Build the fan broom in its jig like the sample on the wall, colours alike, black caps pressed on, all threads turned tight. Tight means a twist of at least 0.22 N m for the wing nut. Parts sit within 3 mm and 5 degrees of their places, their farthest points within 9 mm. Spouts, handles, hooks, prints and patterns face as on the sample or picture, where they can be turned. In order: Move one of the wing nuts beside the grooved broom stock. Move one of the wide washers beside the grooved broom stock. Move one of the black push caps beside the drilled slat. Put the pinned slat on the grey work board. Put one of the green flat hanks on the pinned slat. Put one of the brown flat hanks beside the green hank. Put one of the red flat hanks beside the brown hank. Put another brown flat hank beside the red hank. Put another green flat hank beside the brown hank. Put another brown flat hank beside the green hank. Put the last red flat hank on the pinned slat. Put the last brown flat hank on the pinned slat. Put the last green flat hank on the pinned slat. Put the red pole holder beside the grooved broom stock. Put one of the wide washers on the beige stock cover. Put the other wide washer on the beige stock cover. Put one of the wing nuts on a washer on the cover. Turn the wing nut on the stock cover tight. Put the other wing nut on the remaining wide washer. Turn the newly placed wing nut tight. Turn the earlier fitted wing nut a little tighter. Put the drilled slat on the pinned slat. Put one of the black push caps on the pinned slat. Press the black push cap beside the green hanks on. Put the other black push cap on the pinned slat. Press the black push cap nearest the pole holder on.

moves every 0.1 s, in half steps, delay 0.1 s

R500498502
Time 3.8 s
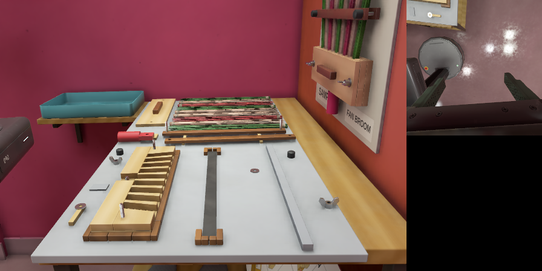C519 R401501332500600500514500401110e372407413

B502504500
B508513500
B517525500
B525536500
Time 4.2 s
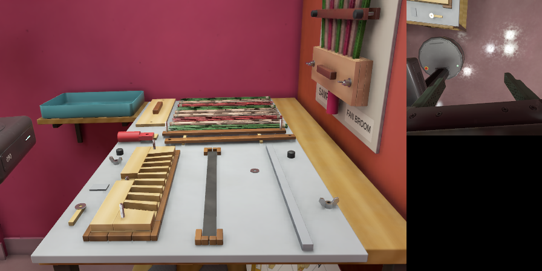C519 R402501337500600501514500401110e374407419

B530544500
B533549500
B533549500
B530546499
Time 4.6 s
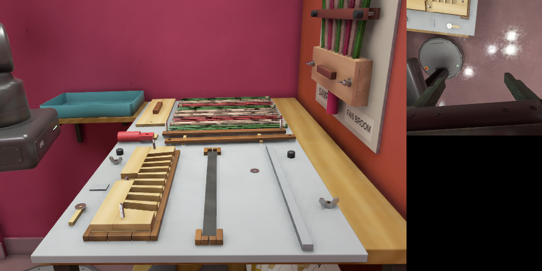C519 R414501360500600500514500401110e384407441

B526539499
B520529500
B512517500
hold
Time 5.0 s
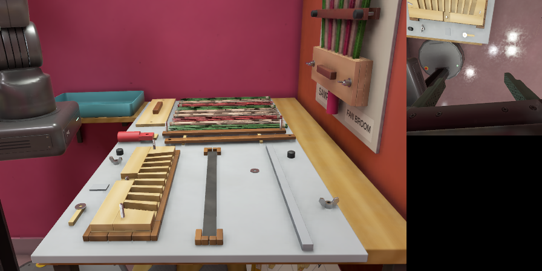C519 R421501375500600500514500401110e392408455

hold
hold
R500500502
hold
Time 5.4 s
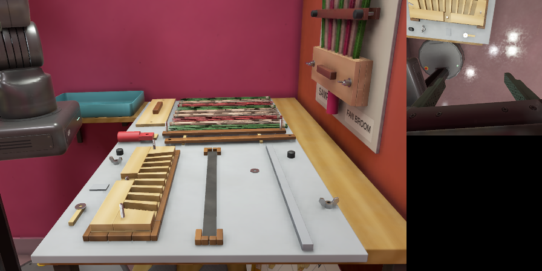C519 R420501373500600500514500401110e391408455

hold
hold
hold
R524510504500500500460
R552524505499502498460
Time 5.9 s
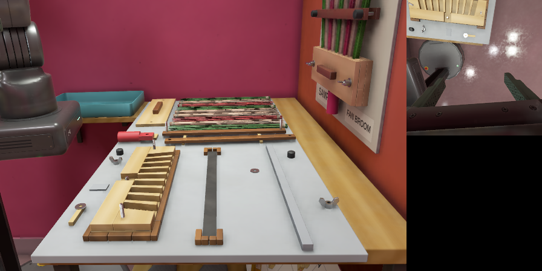C519 R421501374500600500514500401110e392408454

R583538506499502498460
R601546509499502498500
R613550510499502498460
R615552508499504496460
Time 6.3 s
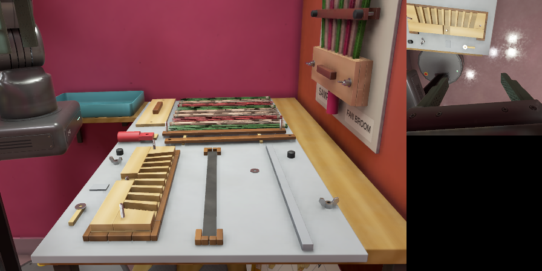C519 R439510375501600500513499401076e402411448

R614552508499504496460
R614552508499504496475
R614550508
R614550508497502495500
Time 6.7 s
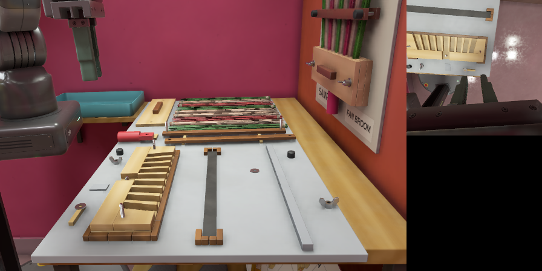C519 R464521376503600499510499400023e417418442

R612552507497504495500
R612552507
R612552507499502496500
R614550508497504495500
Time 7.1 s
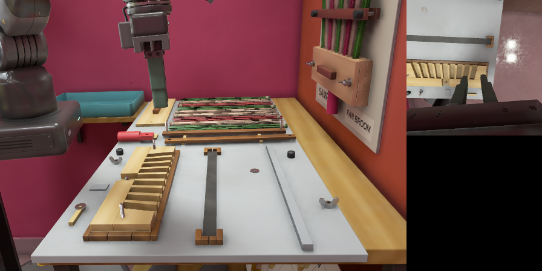C519 R488533377505600498508498400023e434429438

R612550507
R612550507499502496500
R612552507499504496500
R610552507497504495500
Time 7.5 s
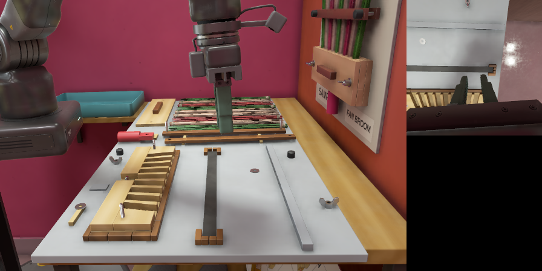C519 R512544378507600497505496400023e450444435

R610554507
R608558506499502496500
R602562505499504496500
R592562504
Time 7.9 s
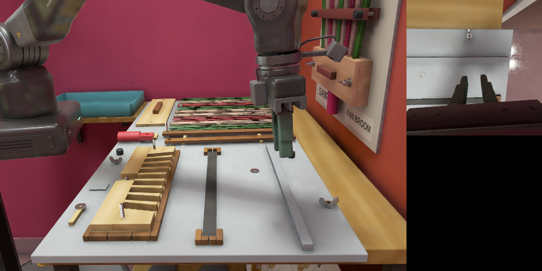C519 R536557379508600496503495400023e465465435

R575560504499502498500
R555556503499502498500
R531544501
R514532501499500498500
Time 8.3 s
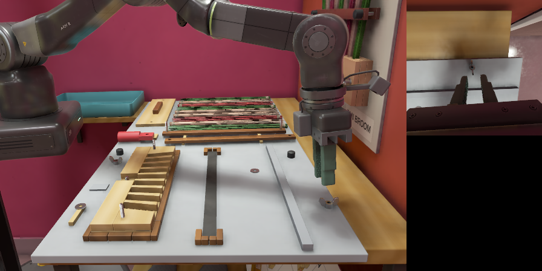C519 R551570380509599495501495400023e473485434

R504516501
hold
hold
hold
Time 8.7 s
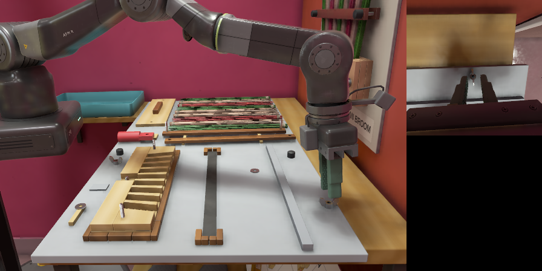C519 R552573380510599494501494400023e474487434

hold
hold
R495496503
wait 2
R498496501
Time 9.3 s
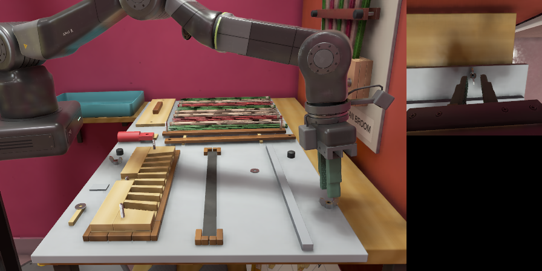C519 R552573380510599494501494400023e474487434

hold
R498498501
R500512502500502500500
R501526502500504500500
R499532504
R497526503
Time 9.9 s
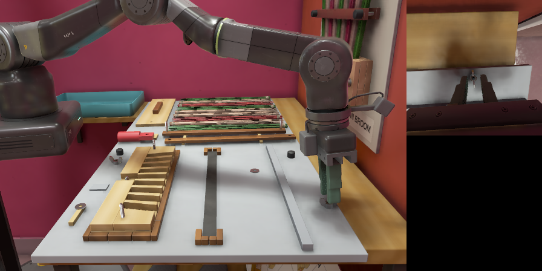C519 R552578380509599494500494400023e474490434

R498512501
R498504501
hold
R498498501
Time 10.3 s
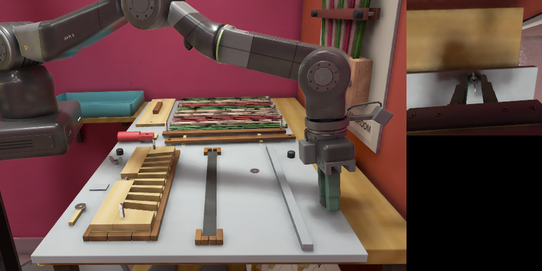C519 R552580380510599494500494400023e475491434

R498496501500500500477
R498498501
hold
hold
hold
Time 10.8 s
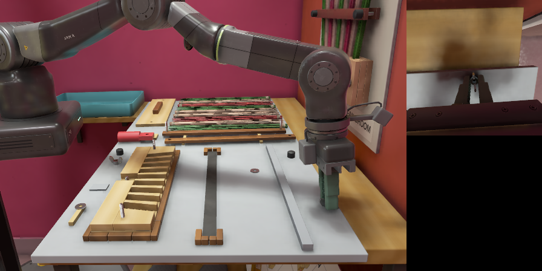C519 R552580380509599494500494400013e475491434

hold
R498494501
R498476501
R492456500500504500500
R461454492500524500500
R426466483502548499500
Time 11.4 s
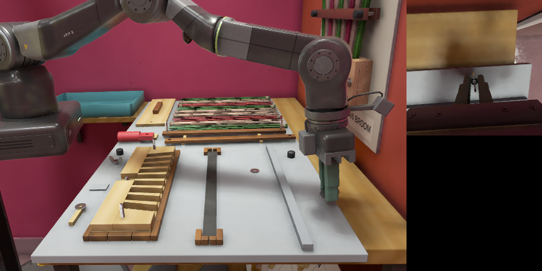C519 R549573380509599494492494400013e473484434

R399480475502566499500
R387490472502574499500
R383496473502576500500
R384496471502578499500
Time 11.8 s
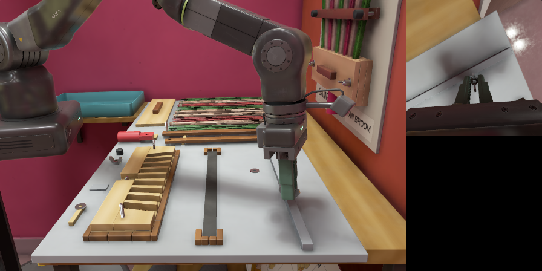C519 R527571374507599491444497417013e463464431

R384498471502578499500
R383498473502578499500
R387502474502574499500
R395506474500570498500
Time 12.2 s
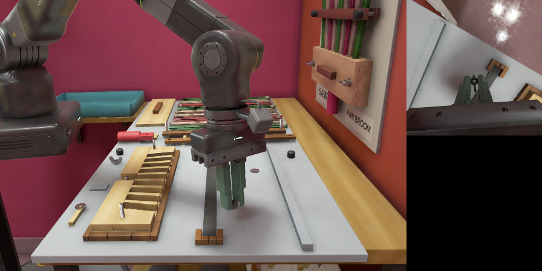C519 R502571368503600491408499461013e453454426

R411512478500560498500
R428518484500548500500
R453524490500532500500
R474526496500516500500
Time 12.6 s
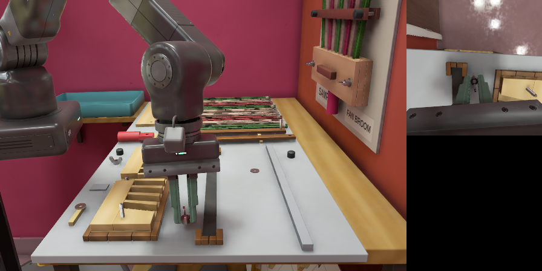C519 R487575364500600490400500496013e448451422

R490516500500506500500
hold
hold
hold
hold
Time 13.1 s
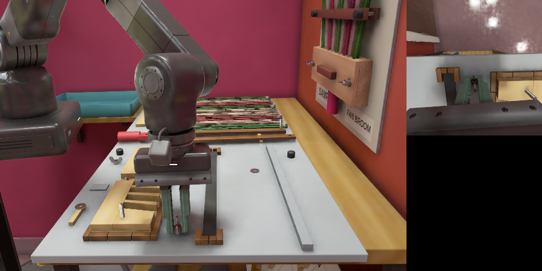C519 R486578363500600490400500499013e448452421

R500502502
R500508502
R498510501
R498506500
hold
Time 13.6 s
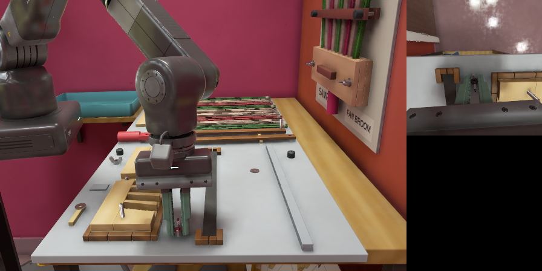C519 R486579363500600490400500499013e448454421

hold
hold
R497498503500500500510
R498498501500500500508
R500498502
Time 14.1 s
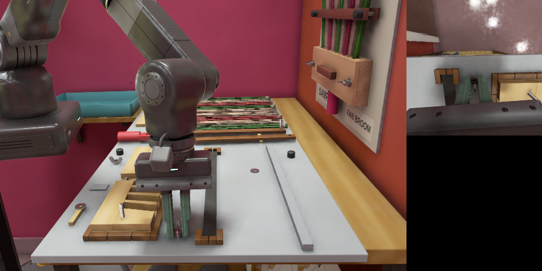C519 R486580363500600490400500499022e448454421

hold
hold
hold
hold
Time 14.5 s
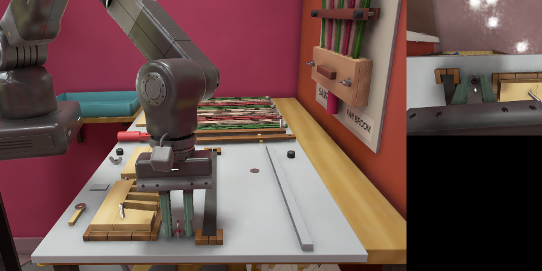C519 R486580363500600490400500499021e449454421

hold
R498480501500500500508
R500464506
R517460531
R539470559502500499500
R554482580504500499500
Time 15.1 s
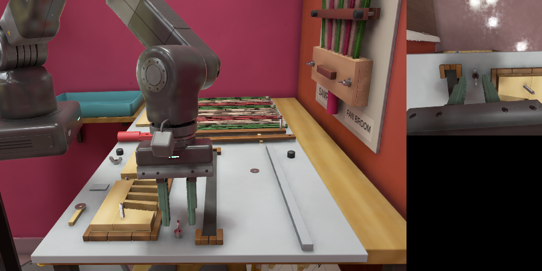C519 R489574368500600491400500499029e449449426

R560492589504500499500
R561496594504500501500
R562498592504500501500
R562498592506500500500
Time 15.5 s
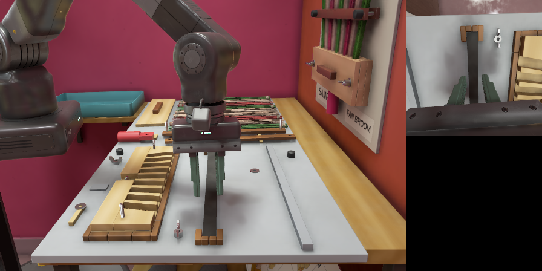C519 R502572386500600494400500499029e455449437

R562498592506500500500
R562500592504500499500
R560502589504500499500
R554506582504500499500
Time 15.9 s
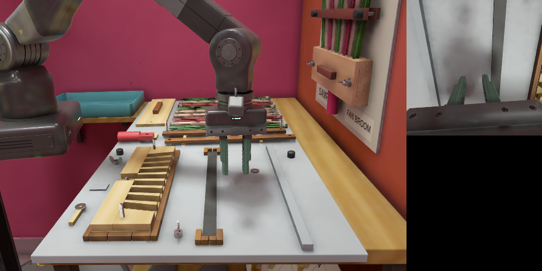C519 R516572406500600497400500499029e461451447

R543510568504500499500
R530516547
R518516527
R507512512
